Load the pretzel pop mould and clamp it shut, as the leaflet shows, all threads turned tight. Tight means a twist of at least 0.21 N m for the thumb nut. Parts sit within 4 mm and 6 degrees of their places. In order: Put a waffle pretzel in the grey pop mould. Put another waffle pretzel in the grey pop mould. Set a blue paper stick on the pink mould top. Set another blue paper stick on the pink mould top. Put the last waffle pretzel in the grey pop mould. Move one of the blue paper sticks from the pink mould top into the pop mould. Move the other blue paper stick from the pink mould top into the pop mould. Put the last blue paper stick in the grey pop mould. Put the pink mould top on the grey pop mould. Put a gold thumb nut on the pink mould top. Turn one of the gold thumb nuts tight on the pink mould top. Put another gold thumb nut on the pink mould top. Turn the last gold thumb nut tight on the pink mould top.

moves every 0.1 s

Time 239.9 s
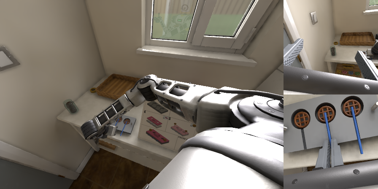C542 R458638322513586550597500475005e509559322 L372539227505507600593535493110e417588164 E464542

hold
R500500500
hold
R500500500500500500517
hold
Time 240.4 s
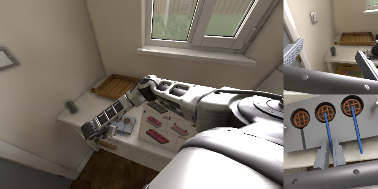C542 R458638322513586550597500475021e509559322 L372539227505507600593535493110e417588164 E464542

hold
hold
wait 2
R500491500
R500481501
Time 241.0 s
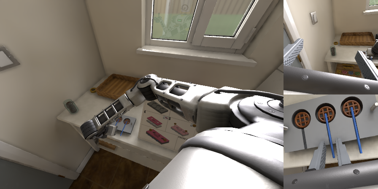C542 R458635322513586550597500475022e509558322 L372539227505507600593535493110e418588164 E464542

R501468504499501500500
R502459509497501500500
R505456519496501501500e517471517
R510458529496501501500e524470518
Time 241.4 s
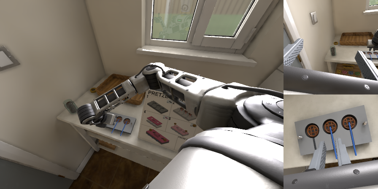C542 R459618328513588546596500474022e514549328 L372539227505507600593535493110e418588164 E464542

R515465537496502501500
R519473542496502501500
R524481544496502501500
R528486544495502501500
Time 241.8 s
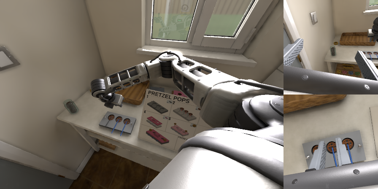C542 R468608346512591540596500471022e528540334 L372539227505507600593535493110e418588164 E464542

R532491543495502502500
R535495542495502502500
R537497540496502502500
R539499538496502502500
